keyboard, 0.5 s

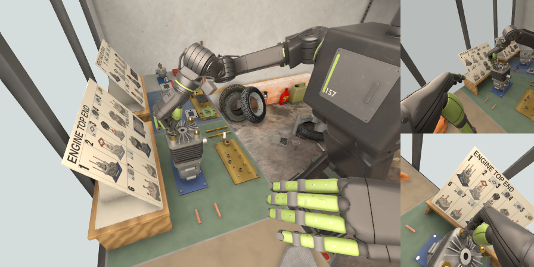R -99 363 429, 1 100 1, -92 1 -39, 0, tips 10 59 115, 20 35 116, 6 48 72, -10 40 60, -21 39 55. L 163 265 145, -19 86 47, 96 27 -10, 96, tips 8 30 114, 22 -117 119, 4 -118 124, -14 -119 117, -38 -123 85. Base. Camera 623, -3 65 76, 100 4 0

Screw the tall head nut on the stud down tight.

R> d2 r1 z22 thumb 3 -15 2 index -4 27 2 middle 0 -2 1 ring 0 1 4 little 0 0 4 L> d2 r1
